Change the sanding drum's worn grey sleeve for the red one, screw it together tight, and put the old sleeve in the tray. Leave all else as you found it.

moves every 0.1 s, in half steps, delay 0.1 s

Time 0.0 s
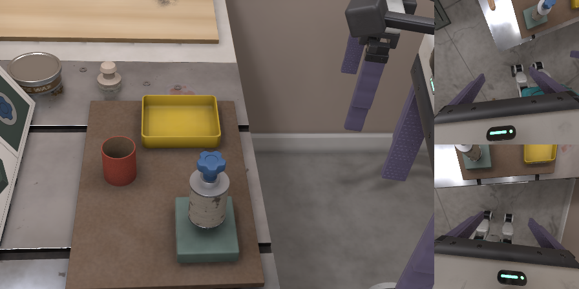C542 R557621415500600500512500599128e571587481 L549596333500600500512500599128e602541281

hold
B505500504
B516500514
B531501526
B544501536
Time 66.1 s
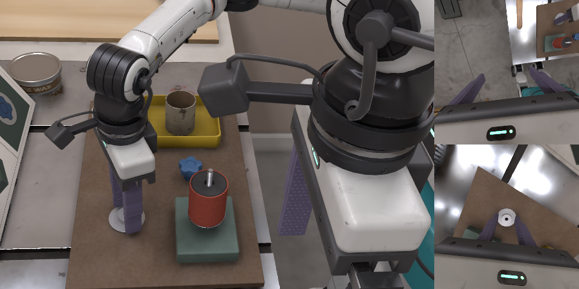C542 R475665389500600500456500590046e512596455 L525596313500600500490500600128e588541274

R500500500500500500460
R500500500500500500460
R500500500500500500460
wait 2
R500500500500500500472
hold
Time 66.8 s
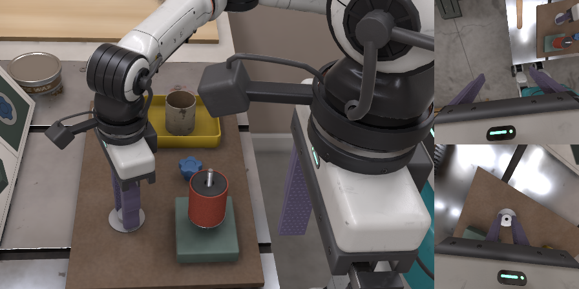C542 R475665389500600500456500590027e512596455 L525596313500600500490500600128e588541274

hold
R500484500
R503466499
R510442497
R519422497e504456502
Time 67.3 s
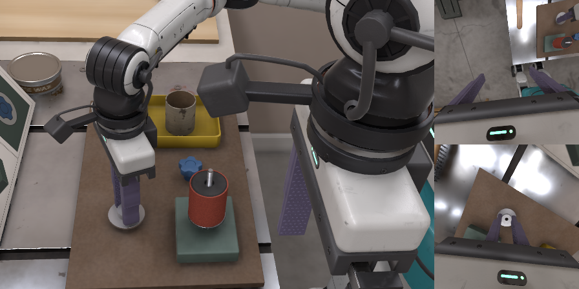C542 R476661389500600500456500590027e512595455 L525596313500600500490500600128e588541275

R532414496e506450502
R542416493e507454503
R551420491
R560426490
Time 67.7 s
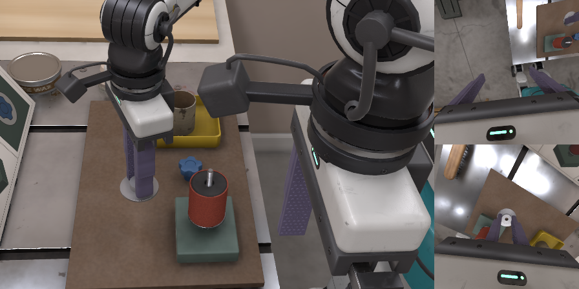C542 R482643388499600499456500590027e513585456 L525597313500600500490500600128e588541275

R569434489
R574444487
R570462487
R558482489
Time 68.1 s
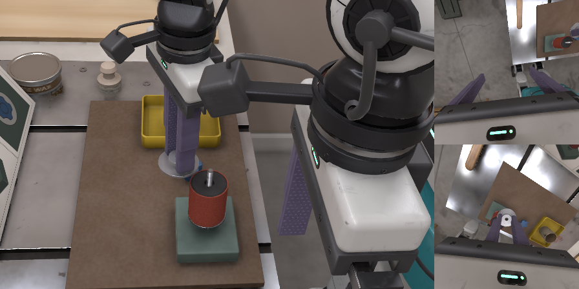C542 R497628385499600500456500590027e515577457 L525596313500600500490500600128e588541275

R535502493
R512514496
R503512499
R500504500
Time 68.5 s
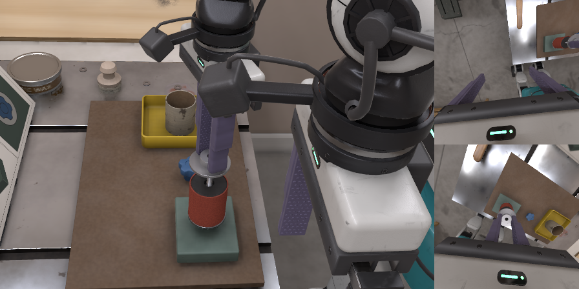C542 R506628384500600500456500590027e516576457 L525596313500600500490500600128e588541275

hold
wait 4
R502504501
R502510501
R500514500
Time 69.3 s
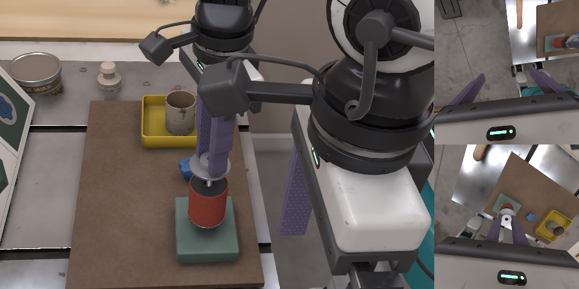C542 R506628384500600500456500590027e515576457 L525596313500600500490500600128e588541275

R500516500
R500522500
R500528500
R500526500
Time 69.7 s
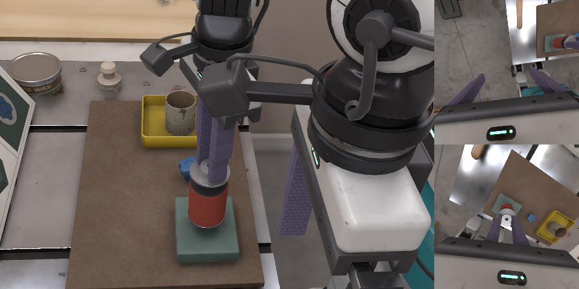C542 R506632384500600500456500590027e515578457 L525596313500600500490500600128e588541275

R500520500
R500512500
hold
hold
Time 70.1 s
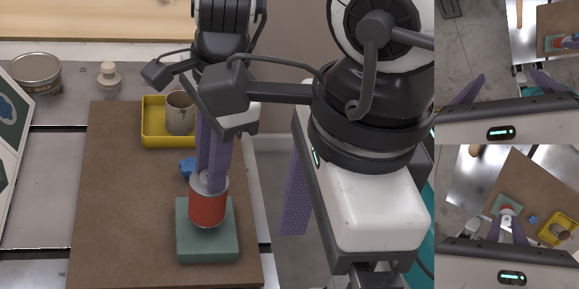C542 R506637384500600500456500590027e514581458 L525596313500600500490500600128e588541275

R500504500502500501516
hold
hold
R500502500
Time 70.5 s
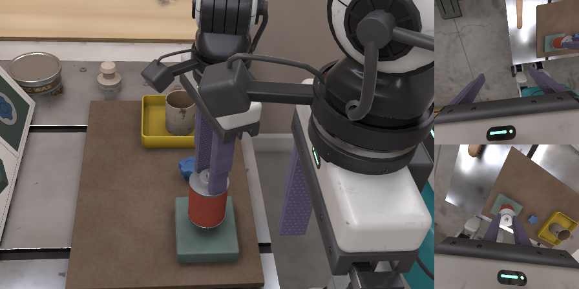C542 R506637384500600500456499590042e514580457 L525596313500600500490500600128e588541275

hold
hold
R499486502
R499474508500502500513
R493466527500506500500e510480523
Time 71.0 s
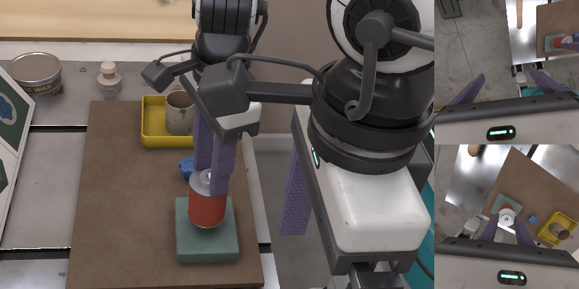C542 R506636384500600500456499590043e515580457 L525596313500600500490500600128e588541275

R487466549500510500500e513484542
R482488570501512498500e515502560
R480516582501512498500e518516572
R480542581500512500500e520526573
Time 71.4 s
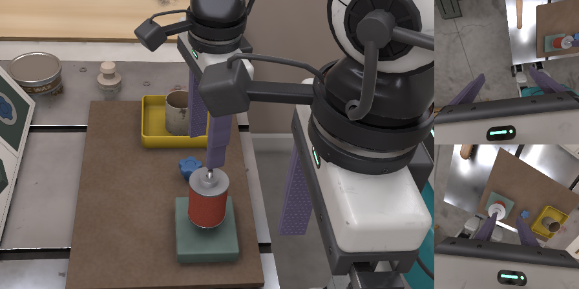C542 R503630394500600500462500593056e517578466 L525596313500600500490500600128e588541274

R484556571500514500500
R486568557500512500500
R490576541502510501500
R495566524502508501500
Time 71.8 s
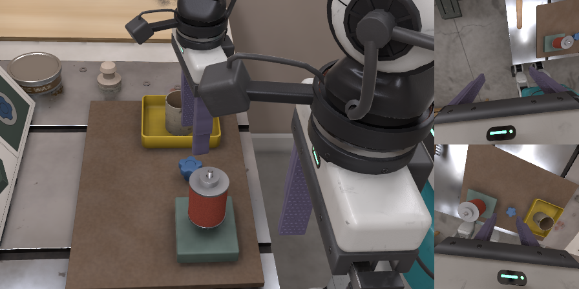C542 R499642410500600500471500596056e521585481 L525596313500600500490500600128e588541274

R498548510
R498532504
R500520500
R500510500
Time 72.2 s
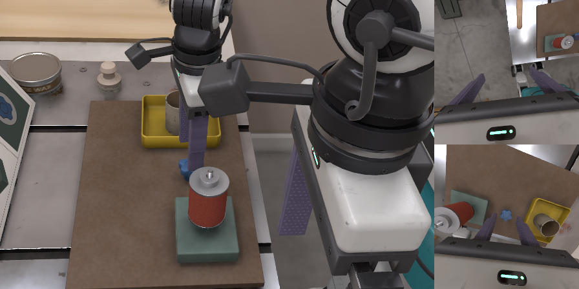C542 R498654413500600500475500597056e522591484 L525596313500600500490500600128e588541274

hold
hold
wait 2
R500510500
R501522498498498499500
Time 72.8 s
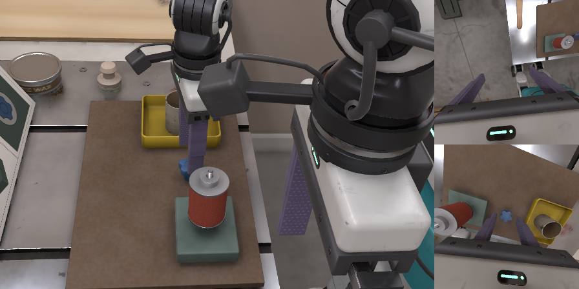C542 R498655413500600501475499597056e522591484 L525596313500600500490500600128e588541274

R501532498
R500538500
R500532500500498500500
R500522500
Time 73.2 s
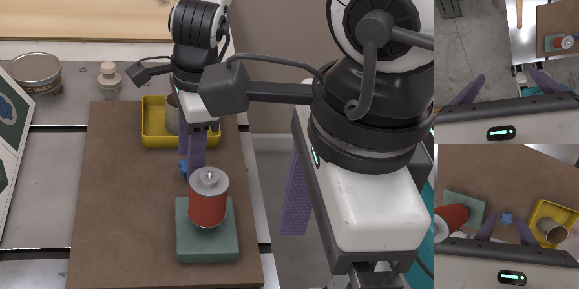C542 R498661413500600500474500596056e522595485 L525596313500600500490500600128e588541274

R500510500
hold
hold
R500500500500500500460
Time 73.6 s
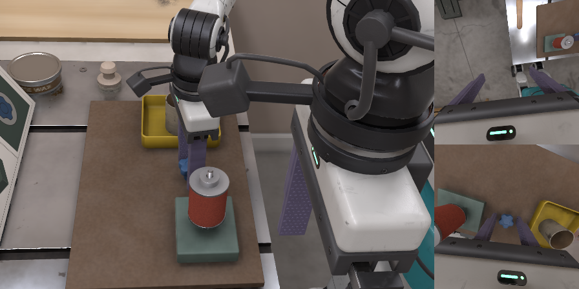C542 R498664413500600500473500596056e522596485 L525596313500600500490500600128e588541274

R500500500500500500460
R500500500500500500460
hold
hold
R500500500500500500463
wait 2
R501482498500494500500
